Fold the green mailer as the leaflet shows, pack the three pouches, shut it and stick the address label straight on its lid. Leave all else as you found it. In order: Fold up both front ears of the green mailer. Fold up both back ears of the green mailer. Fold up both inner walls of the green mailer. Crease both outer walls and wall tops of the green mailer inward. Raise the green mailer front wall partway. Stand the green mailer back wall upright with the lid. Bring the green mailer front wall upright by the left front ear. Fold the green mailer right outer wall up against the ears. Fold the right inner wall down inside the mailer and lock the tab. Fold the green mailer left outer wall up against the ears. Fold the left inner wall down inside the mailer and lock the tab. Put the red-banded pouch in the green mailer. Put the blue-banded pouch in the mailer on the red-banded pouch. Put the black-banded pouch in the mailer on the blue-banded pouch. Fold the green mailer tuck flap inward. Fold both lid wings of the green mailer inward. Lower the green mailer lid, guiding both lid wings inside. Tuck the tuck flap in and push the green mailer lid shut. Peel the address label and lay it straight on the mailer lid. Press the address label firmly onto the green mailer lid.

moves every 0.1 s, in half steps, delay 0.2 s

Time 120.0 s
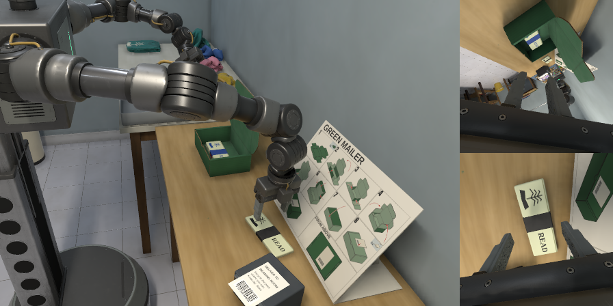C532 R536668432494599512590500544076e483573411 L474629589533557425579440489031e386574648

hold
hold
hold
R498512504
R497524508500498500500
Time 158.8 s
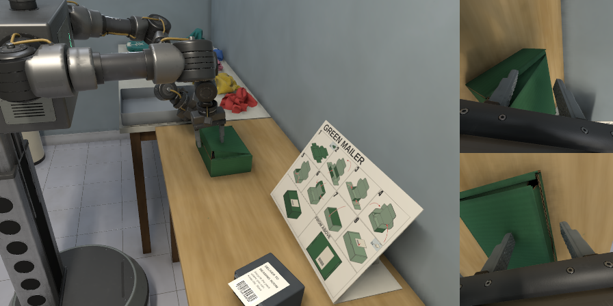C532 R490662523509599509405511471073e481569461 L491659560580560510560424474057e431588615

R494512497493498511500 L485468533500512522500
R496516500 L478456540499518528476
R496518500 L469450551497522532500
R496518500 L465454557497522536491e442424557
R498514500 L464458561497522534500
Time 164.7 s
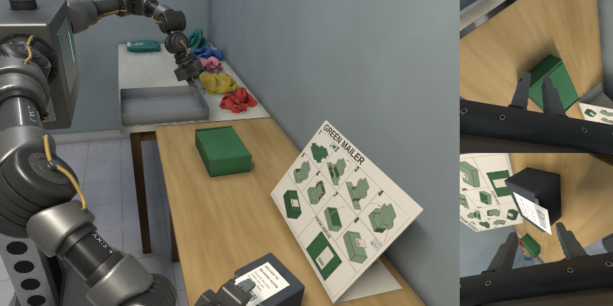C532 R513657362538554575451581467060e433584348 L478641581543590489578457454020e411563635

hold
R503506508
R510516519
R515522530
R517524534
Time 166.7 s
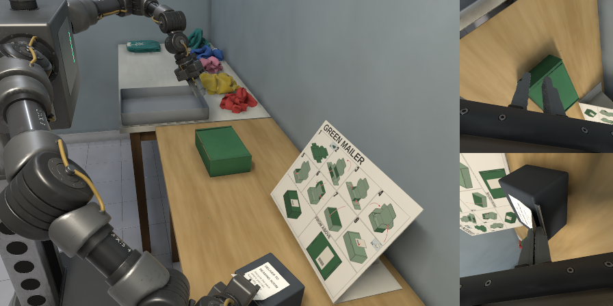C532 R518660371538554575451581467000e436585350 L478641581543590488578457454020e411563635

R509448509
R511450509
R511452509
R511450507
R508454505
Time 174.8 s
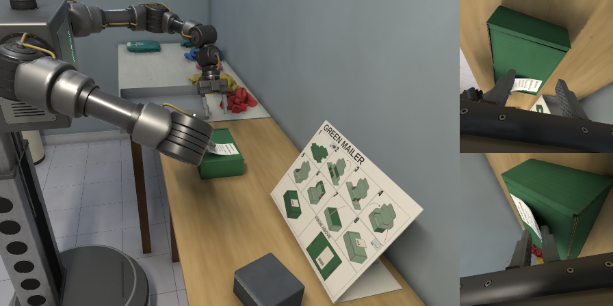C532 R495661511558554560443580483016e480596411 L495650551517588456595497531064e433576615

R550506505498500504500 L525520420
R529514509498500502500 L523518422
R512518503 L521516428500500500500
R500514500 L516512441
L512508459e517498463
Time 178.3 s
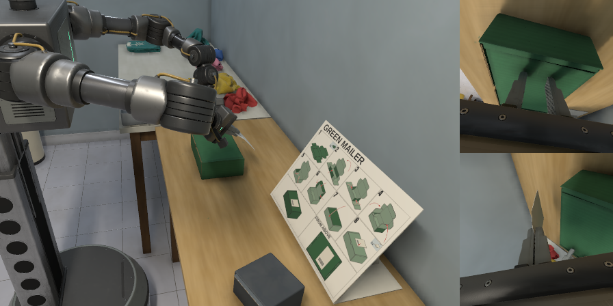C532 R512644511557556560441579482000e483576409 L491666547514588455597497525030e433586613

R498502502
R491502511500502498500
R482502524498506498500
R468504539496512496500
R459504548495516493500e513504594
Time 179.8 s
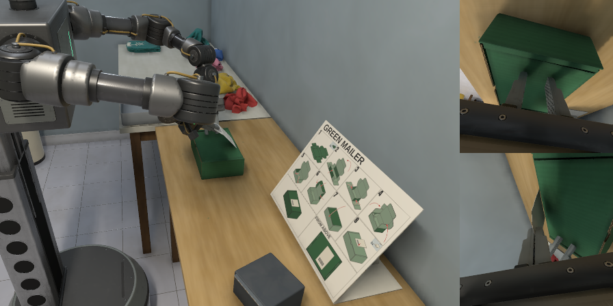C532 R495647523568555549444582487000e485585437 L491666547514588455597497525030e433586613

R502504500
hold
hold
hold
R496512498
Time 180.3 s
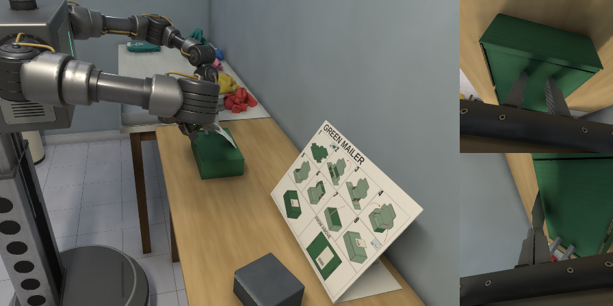C532 R496648523568555548444582487000e485585437 L491666547514588455597497525030e433586613

R490524497
R486530497e499504508
R484528497500500498500e499502512
R484528497e499502512
R482532494e497502514
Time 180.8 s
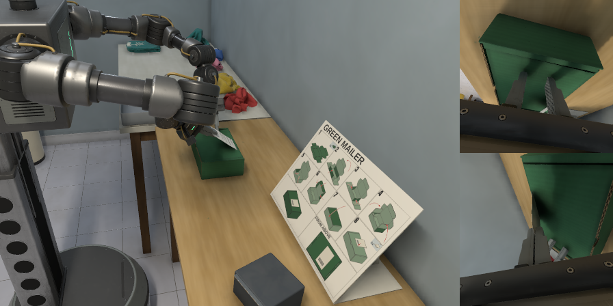C532 R493653523569554548444582487000e484586438 L491666547514588455597497525030e433586613

R484532495e498494522
R486532497e497490528
R490530499e497490528
R494526499e498492526
R496516498e498494518
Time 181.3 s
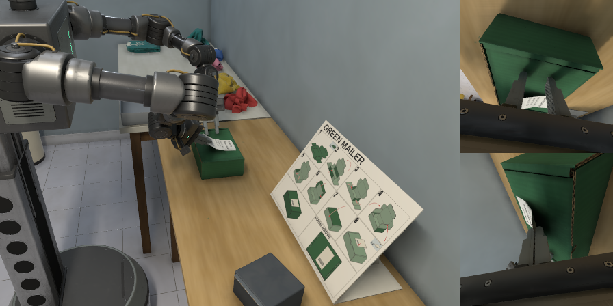C532 R489662522569554548445582487000e484585444 L491666547514588455597497525030e433586613

Re500500504
hold
hold
L502490496
L507478491
R500500500 L521476468e523480472
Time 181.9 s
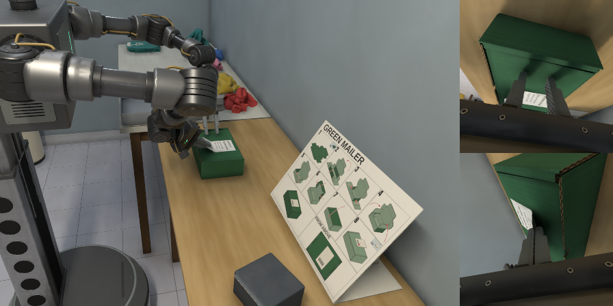C532 R488664522569554548445582487000e484584447 L491666547514588455597497525030e433586613

L535484445
L546492432
L546498432
L535510447
L521520468
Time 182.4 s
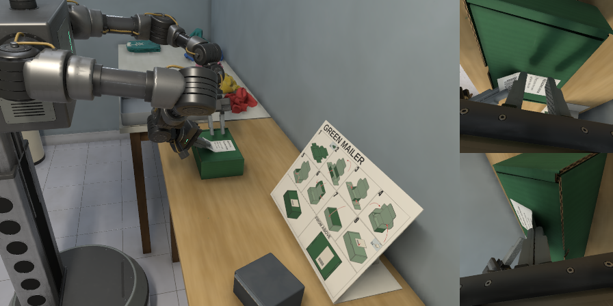C532 R488664522569554548445582487000e484583447 L499662535513588455597498525030e442584599

L510524483
L503522492
L500516498
R498500500500500500516
hold
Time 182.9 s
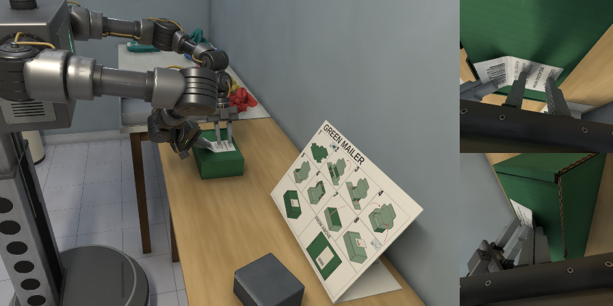C532 R488664521569554548445582487000e484583447 L503665529514588455597498525030e444586592

R498498502
R498498502
R496496500
hold
hold
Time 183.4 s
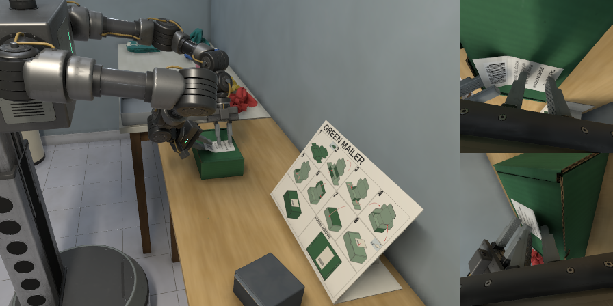C532 R488663522569554548445582487016e484584446 L503665529513588455597498525030e444586592

R492500497
R480500494
R474500494
R472500493
R474500494
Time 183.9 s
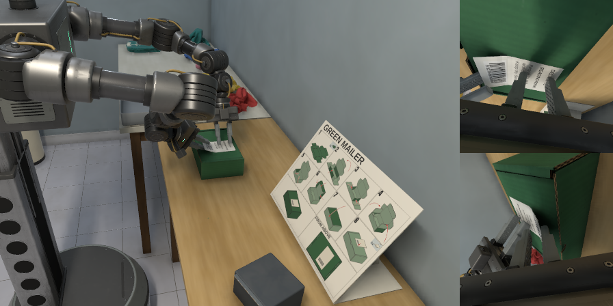C532 R485663521569554548445582486016e483589444 L503665529513588455597498525030e444586592

R476500494
R486500497
hold
hold
hold
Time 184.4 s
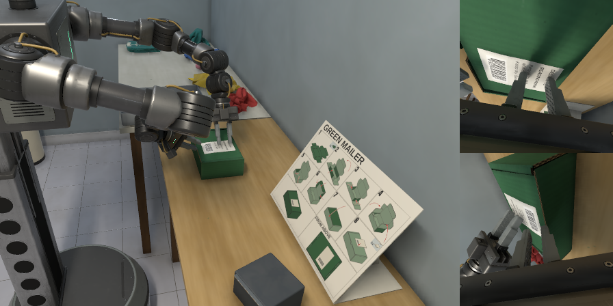C532 R479662519569554548445582487016e482596440 L503665529513588455597498525030e444586592

hold
hold
R504502498
hold
R504500500
hold
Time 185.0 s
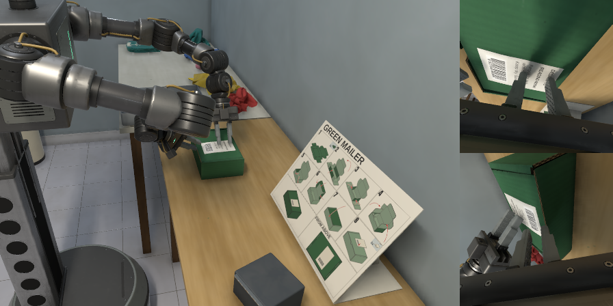C532 R479662519569554548445582487016e482595440 L503665529513588455597498525030e444586592

hold
R509502487500498502500
R516500475502496502500
R516498479502498502500e510428521
Re504492478
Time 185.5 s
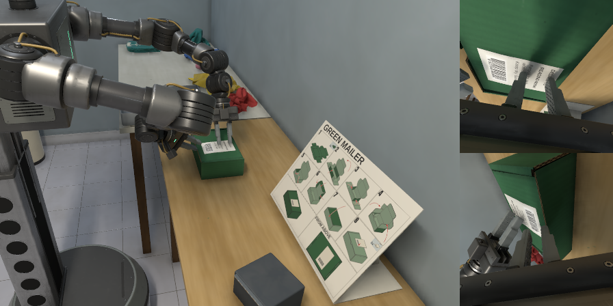C532 R480662517568554549444582487016e484584445 L503665529513588455597498525030e444586592

hold
Re500510482
Re498514482
Re499518486
hold
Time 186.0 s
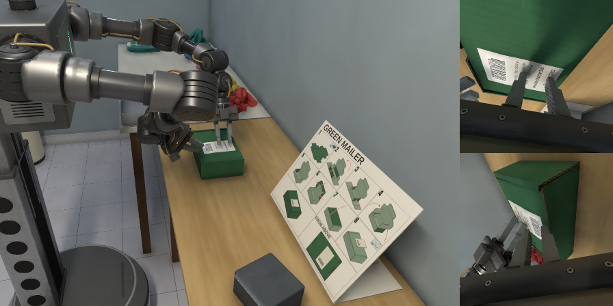C532 R481662515568555549444582487016e484586439 L503665529513588455597498525030e444586592

Re497516494
Re495526489
Re495530491
Re494528497
Re492530495
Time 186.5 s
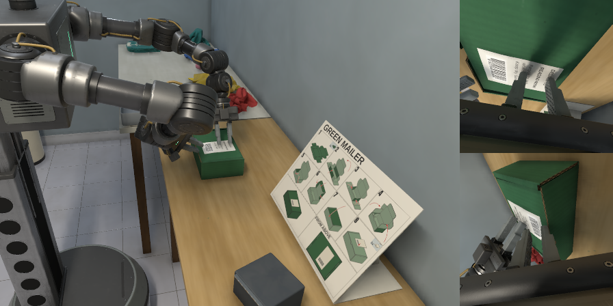C532 R481662515567555549444581486016e483593436 L503665529513588455597498525030e444586592

Re491536493
Re487544491
R506500499e482552478 L500512500500500500503
R521500474502498500500e472558407 L498502498
R539498445504494502500e468534346 L497488494502500500514
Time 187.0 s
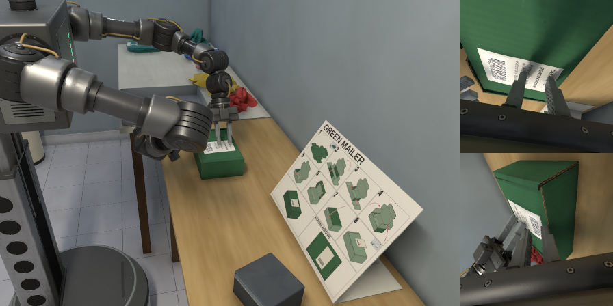C532 R481662515567555550443581486016e480605432 L503665529513588455597498525030e444586592

R554494437506492505500e476490349 L492484481
R561494447506492505500e490456395 L487486471500500498513
R559500473501492506500 L485496468
R552506499501494506500 L484502472500500500505
R535514507 L488510477500500500500
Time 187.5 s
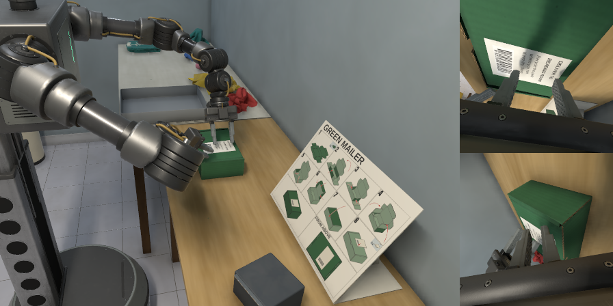C532 R493661503563555555442580487016e475603402 L501663524514588455597498525058e444585592

R514520501 L492514481
R500516498 L495516491
L498516502
L499512516
L495510528
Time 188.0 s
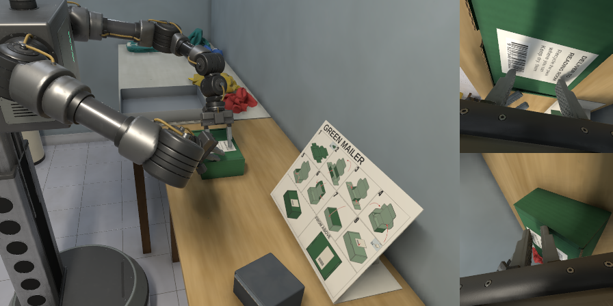C532 R499663505561555557441579487015e475602402 L499666519514588455597497525063e445588590

L493510535
L493510537e490496525
L492510539e492494523
L492510541e490496525
L492510541
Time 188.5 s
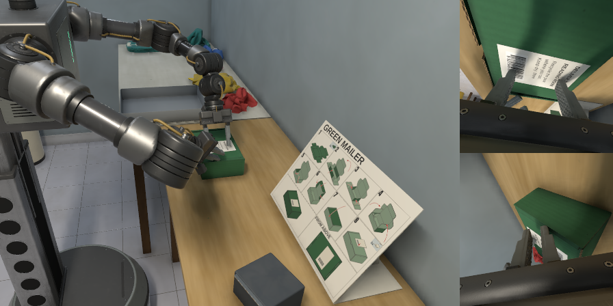C532 R499663505561555557441580487015e475603402 L497666525515588454597497525063e442588597

L492508541
L493502531
L496490520504498504460
L501484508502498502460
L502484500502500500460
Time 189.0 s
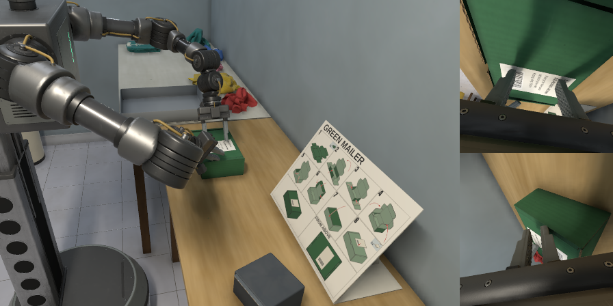C532 R499663505561555557441579487015e475603402 L495666533514588455597497525063e439586602

L500492500502500502460
L502496500500500502462
L502500498
L502504498
L500508500
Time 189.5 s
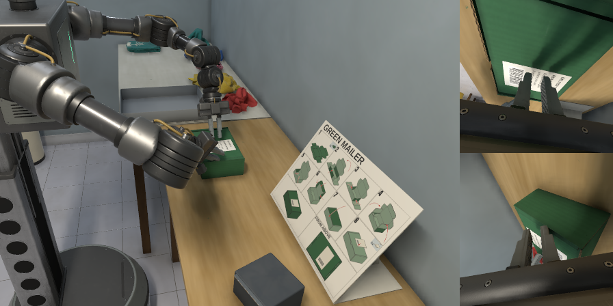C532 R499663505561555557441579487015e475603402 L495663534514588455597498525002e440585602

L500512500
L502516498
L503518494
L503514486
L506508478
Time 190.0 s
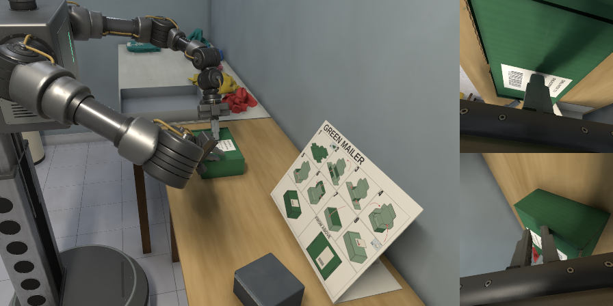C532 R499663505561555557441579487015e475603402 L495665534514588455597498525000e440587601

L509510469
L509510463
L509510463
L512510461
L512510459
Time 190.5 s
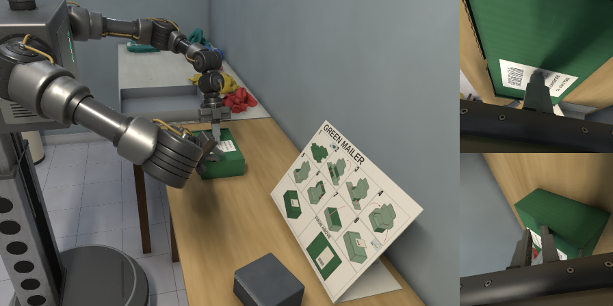C532 R499663504561555556441580486015e475602402 L497666528514588455597498525000e442587596

L510510461
L509508463
L509504469
L508494479
L505482490
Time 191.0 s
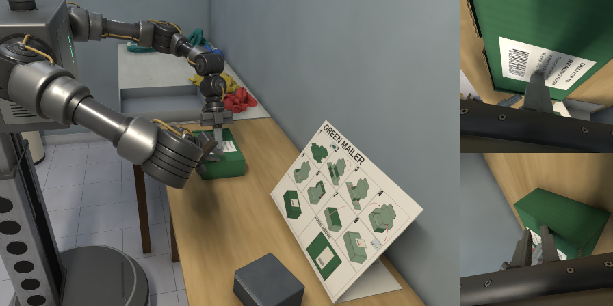C532 R499663504562555556441580486015e475602402 L499666519514589456597498525000e445588588

L504480500e502482504
hold
hold
hold
hold
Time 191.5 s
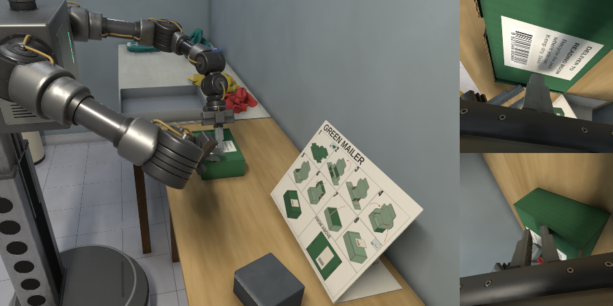C532 R499663504561555556441579486015e475602402 L499663516514588455597498525000e446586588

hold
hold
L504502502
hold
L502502502
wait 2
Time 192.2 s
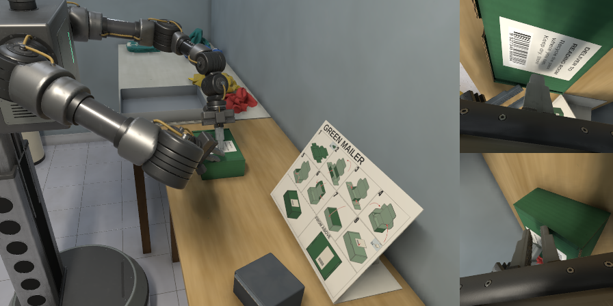C532 R499663504561555556441579486015e475602402 L500663517514588455597498525000e446586588

R498494502500498502503 L500484504
R496474498500498502521 L497468510500500500512
R494448479e504456474 L483460531
R488432459500500500540e500440456 L465458553500500500527
R485432444500500500529 L455462570
R485434440500500500536 L452470582500502500528
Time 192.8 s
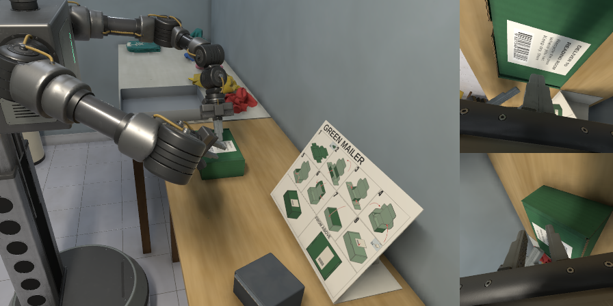C532 R498654499561556557440579486045e476594397 L496656523514588455597498526013e443581596

R487440441 L450476584
R489444445500500500517 L452474582500500500516
R490458457 L450474582e445480575
R493470471 L450472584500500502516e441474571
R495484486 L450472584e440476567
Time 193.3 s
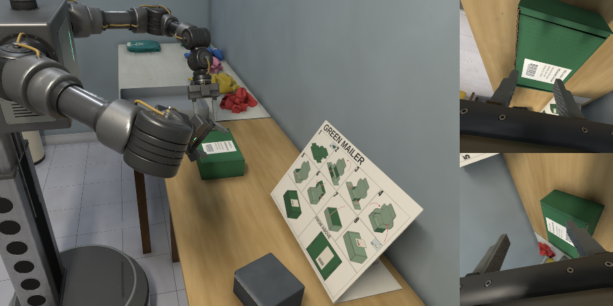C532 R495638484561556557440579486090e471580381 L483648545514588455597497525056e429576619

R498496496 L452474584500502500513e436480564
L455476578
L457480570500500502507
L467482555
L476486540
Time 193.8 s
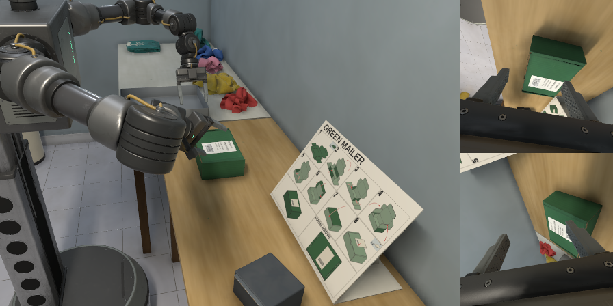C532 R494636483561556557440579486090e470578379 L471641567514588455597497525090e412571635

L488494519
hold
L502500500
hold
hold
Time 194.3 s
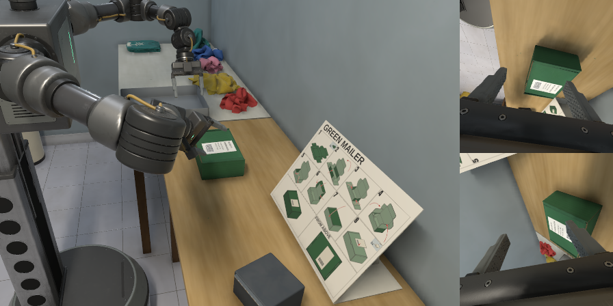C532 R495636482561556557440579486090e470578379 L467639572514588455597498525090e407570638

hold
R498498500 L498500498
R498498500
hold
hold
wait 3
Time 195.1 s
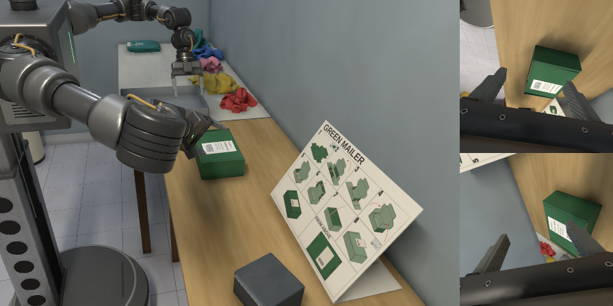C532 R494636482561556557440579486090e470578379 L467639572514588455597498525090e407570638

hold
R498500500
hold
hold
hold
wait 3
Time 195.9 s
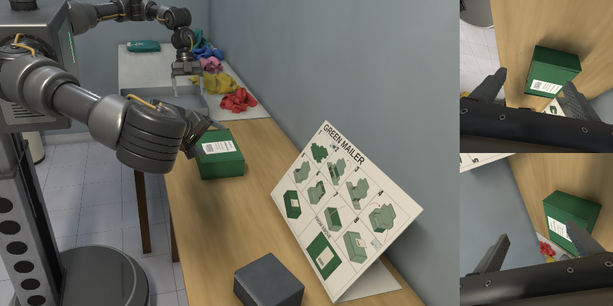C532 R494636482561556557440579486090e470578379 L467639572514588455597498525090e407570638

hold
hold
hold
hold
hold
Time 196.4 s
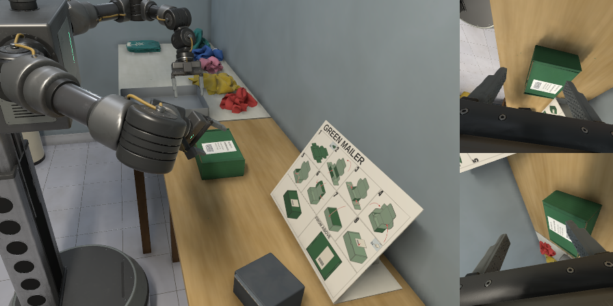C532 R494636482561556557440579486090e470578379 L467639572514588455597498525090e407570638

done
